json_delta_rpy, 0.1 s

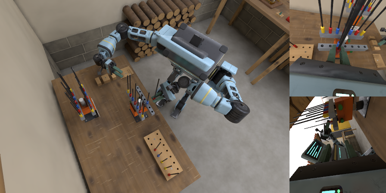R 493 -321 938, -7 100 0, 0 0 -100, 44. L 528 -6 1004, 69 -45 -58, -55 -84 0, 14. Base. Camera 948 181 1876, -40 -25 -88, -63 78 7

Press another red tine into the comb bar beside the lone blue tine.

{"left": {"position": {"x": 4.3, "y": -13.6, "z": -0.6}, "grip": 0.00}}
